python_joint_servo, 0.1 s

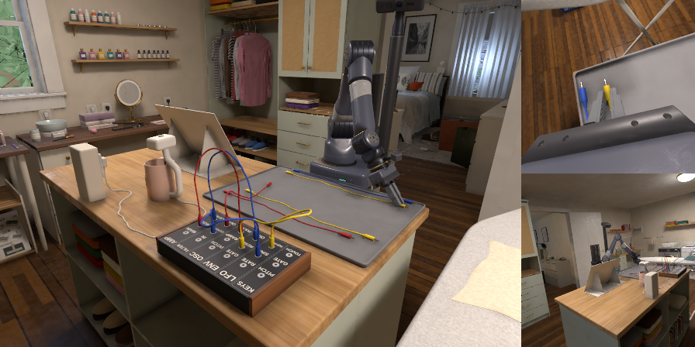R joints -40 39 100 64 30 76, 373 391 22, 1 60 -80, 100 -2 0, 11. Torso joints 459. Base. Camera 1377 697 470, -69 -63 -34, -67 74 -1
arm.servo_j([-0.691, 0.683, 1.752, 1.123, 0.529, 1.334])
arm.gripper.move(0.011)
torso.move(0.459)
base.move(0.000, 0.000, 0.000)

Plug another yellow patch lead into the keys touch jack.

arm.servo_j([-0.693, 0.688, 1.751, 1.121, 0.528, 1.336])
arm.gripper.move(0.000)
